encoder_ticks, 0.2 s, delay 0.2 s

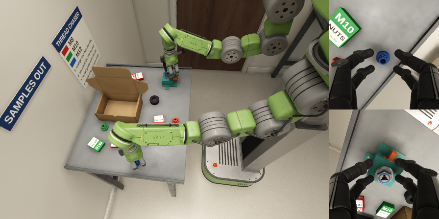R joints 0 -12 68 55 123 145 2, 506 -200 926, 0 0 -100, -50 86 0, 40, tips 18 -28 146, 18 28 146, -18 30 146, -18 -30 147. L joints 13 18 50 35 46 -128 -26, 598 314 917, 0 0 -100, -50 86 0, 38, tips 18 27 146, 18 -27 146, -18 -27 146, -18 27 147. Torso joints 742. Camera 394 525 1703, 13 -51 -85, -99 -13 -7
2053,1913,2826,2671,3442,3694,2070,40,18,-28,146,18,28,146,-18,30,146,-18,-30,147,2191,2255,2612,2445,2569,587,1747,38,18,27,146,18,-27,146,-18,-27,146,-18,27,147,742

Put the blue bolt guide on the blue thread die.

2052,1913,2826,2671,3442,3694,2070,40,18,-28,146,18,28,146,-18,30,147,-18,-30,147,2190,2272,2552,2447,2528,653,1708,38,18,27,146,18,-27,146,-18,-27,146,-18,27,147,742
